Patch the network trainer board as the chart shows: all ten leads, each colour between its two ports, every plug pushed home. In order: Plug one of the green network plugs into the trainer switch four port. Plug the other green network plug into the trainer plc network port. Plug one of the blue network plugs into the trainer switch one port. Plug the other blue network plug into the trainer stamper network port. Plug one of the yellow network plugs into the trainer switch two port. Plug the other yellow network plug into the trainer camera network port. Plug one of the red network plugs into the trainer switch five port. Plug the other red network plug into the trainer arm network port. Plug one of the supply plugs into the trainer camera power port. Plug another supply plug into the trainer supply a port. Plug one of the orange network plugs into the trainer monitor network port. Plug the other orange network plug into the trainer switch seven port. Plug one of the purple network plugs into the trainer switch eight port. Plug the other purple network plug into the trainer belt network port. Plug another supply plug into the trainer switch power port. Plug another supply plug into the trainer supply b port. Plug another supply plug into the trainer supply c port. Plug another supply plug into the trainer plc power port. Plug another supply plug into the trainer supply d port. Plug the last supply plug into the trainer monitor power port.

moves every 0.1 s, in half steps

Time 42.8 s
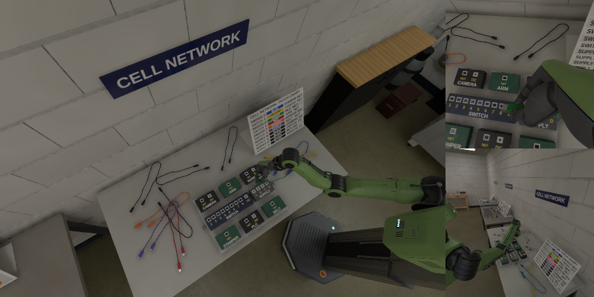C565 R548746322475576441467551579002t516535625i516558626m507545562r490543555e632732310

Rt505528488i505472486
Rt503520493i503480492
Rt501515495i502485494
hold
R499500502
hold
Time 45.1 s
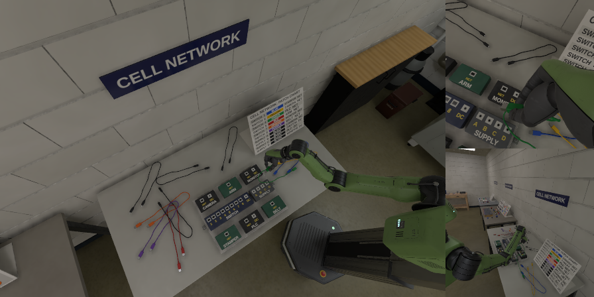C565 R567758344494591458445532577002t518534625i516559626m507545562r490543555e642744321

R562516562525476493500
R563510563525478493500
R567506565526480491500
R567504565527480490500
R566506562527480490500
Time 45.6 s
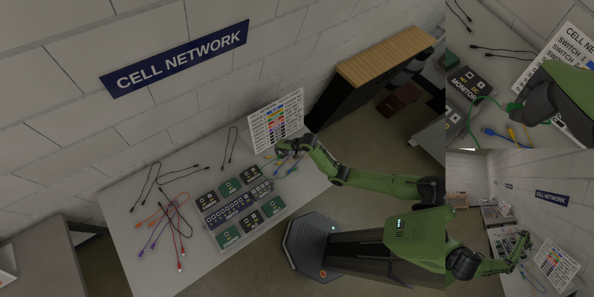C565 R585761362507598482431518570002t518534625i516559626m507545562r490543555e653751330

R560506553525480489500
R551506542521482488500
R530504524513490492500
R511500508
hold
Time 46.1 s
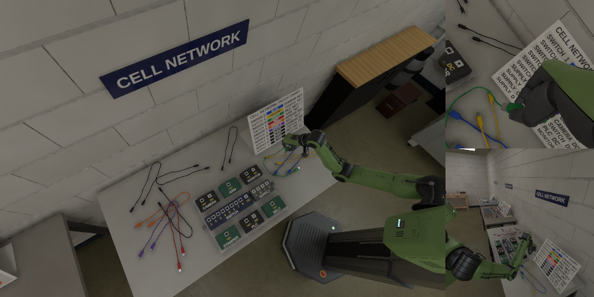C565 R596762372515599498424513564002t518534625i516559626m507545562r490543555e661755334

hold
hold
hold
hold
R501500498
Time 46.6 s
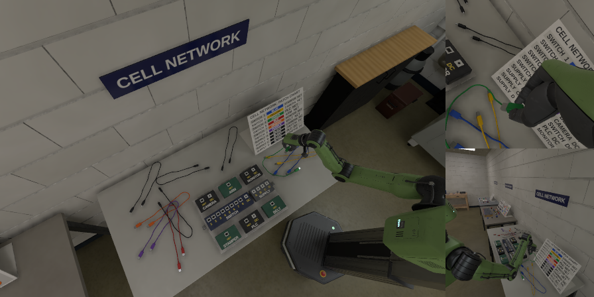C565 R596762372515599498424513564002t518534625i516559626m507545562r490543555e661755334

hold
hold
hold
hold
B500500505
